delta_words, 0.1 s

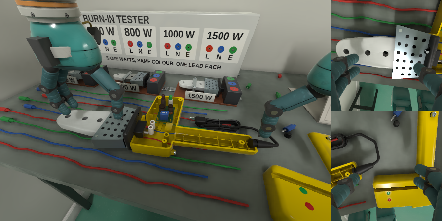R 225 166 127, 9 100 0, 91 -8 -42, 90, tips 0 -54 146, 12 53 147, -12 53 147. L -146 162 198, -5 100 1, 98 5 -17, 89, tips 0 53 145, 12 -53 147, -12 -53 147. Base. Head 14 40. Camera 245, 0 64 77, 100 0 0

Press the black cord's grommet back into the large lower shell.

R left 2 down 1 away 1 tipnear 1 ccw 1 tipright 2 open 1t500501500i500500500m500500500 L left 13 away 1 tipleft 5 open 1t500501500i500500500m500500499 B500500500
